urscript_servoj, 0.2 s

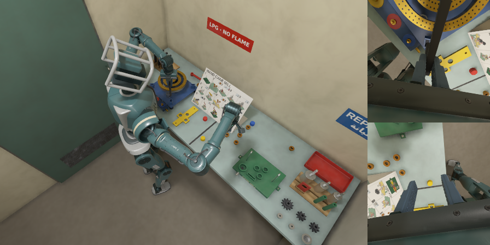R joints 118 71 -101 102 -78 103 103, 415 -380 1173, 0 0 -100, -95 -33 0, 46. L joints 112 54 -108 133 -81 82 135, 328 187 1073, 0 1 -100, 86 -52 0, 12. Torso joints 479. Base. Camera -44 -806 2153, 24 50 -83, 89 -45 -2
servoj([2.0625, 1.2392, -1.7600, 1.7866, -1.3599, 1.8049, 1.7944]) # right
rq_move(148) # right
servoj([1.9570, 0.9462, -1.8909, 2.3145, -1.4127, 1.4244, 2.3477]) # left
rq_move(228) # left
set_torso([0.479])
set_base([0.000, 0.000, 0.0000])

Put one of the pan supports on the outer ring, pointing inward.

servoj([2.0629, 1.2410, -1.7598, 1.7887, -1.3596, 1.8045, 1.7949]) # right
servoj([1.8820, 0.9059, -1.9263, 2.3260, -1.5053, 1.3630, 2.4218]) # left
rq_move(255) # left
